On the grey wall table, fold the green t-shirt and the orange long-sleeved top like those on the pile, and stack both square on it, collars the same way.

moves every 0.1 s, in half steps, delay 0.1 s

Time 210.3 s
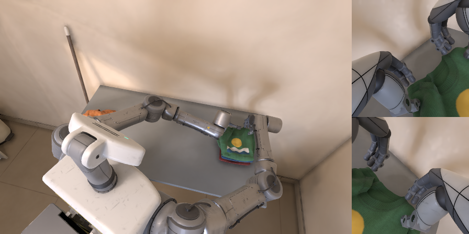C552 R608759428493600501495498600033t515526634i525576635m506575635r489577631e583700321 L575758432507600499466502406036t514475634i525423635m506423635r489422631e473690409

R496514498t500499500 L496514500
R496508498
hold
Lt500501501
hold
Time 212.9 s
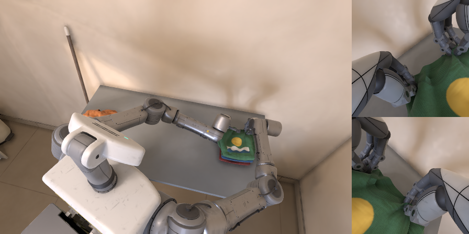C552 R608761425493600502495498600000t518547631i524563635m506562634r489560632e583702317 L574761429507600500467502406000t519447629i524439635m506442632r489441631e473692408

R494498494t502525488i498480492m500491497 Lt501481490i498518492
R496498494t502525488r500499500 L496498496t501481490m500504499
Rt502524487m500491496r500499500 Lt501481490i495519492m500504498r500502500
Rt502525487i496479491m500489495r500498500 Lt501481490
Rt502525487 Lt501481490i495520492
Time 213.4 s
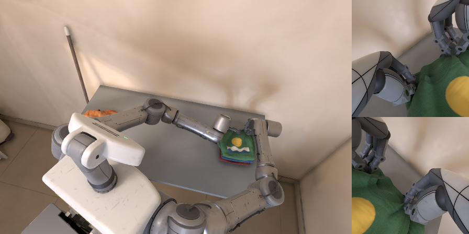C552 R608761424493600502495498600000t519549631i528561635m507561635r489558632e584702316 L574761428507600500467502406000t520444629i525438635m506446631r489444631e473693408

Rt502525487 Lt501481490i496522491
Rt503525487i491483493r500499500 Lt501481489m500502499r500501500
Rt503525487m499488495r500499500 Lt501480489m500503500
Rt503526487 Lt502480489r500501500
Rt503525487i493480491r500499500 Lt502480488i496523490
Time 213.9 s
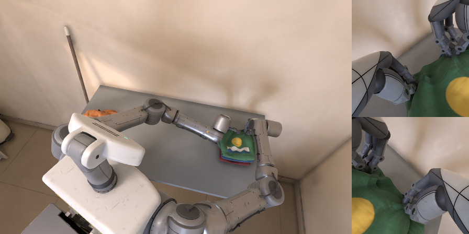C552 R608761424493600502495498600000t519549631i527561636m507561635r489556632e584702316 L574761428507600499467502406000t520445629i525438636m506447632r489445631e473693408

Rt503526487r500499500 Lt502479488m499503499r500501500
Rt503526486i496477490m499488495 Lt502479488
Rt503527486 Lt502479488
Rt503526486r500499500 Lt502479488r500501500
Rt503527486i491480491m499487494 L494496500t502479488
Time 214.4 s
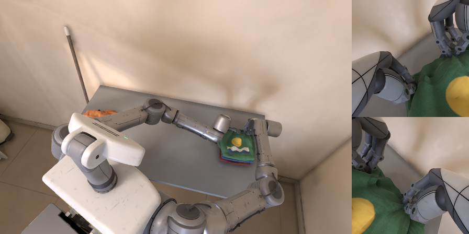C552 R608761424493600502495498600000t519549631i531558635m507561636r489555632e584702316 L574761428507600499467502406000t520445630i524438636m506449632r489446631e473693408

R494496498t503527486i490483492r500498500 Lt502479488i497524489e506494498
Rt503528485 Lt502479488
Rt503528485i490482492 L496496498t502479488
Rt503528485 Lt502479488
Rt503528485 Lt502479488
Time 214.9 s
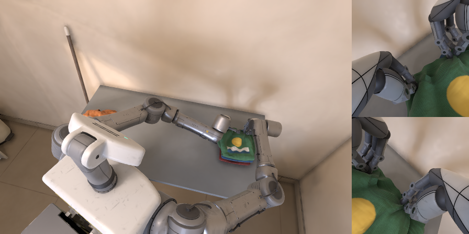C552 R607761424493600502495498600000t519549632i532558635m507561636r489553632e584702316 L574761428507600500467502406000t520444630i525438636m506449632r489446631e473692408

Rt503528485 Lt502479488i496523490
Rt503528485 L496492500t501484491i496521491m500500499r500499500
Rt503528485 L494484500t499497499i499513496m501496502r500497500
Rt503528485m499486494 L492478500t497513504i502504498m501490504r500492500
Rt503528485 L492478500i500503499m501493504r500495500
Rt503528485 L492478500t497515504i500499499m500491503r500493500
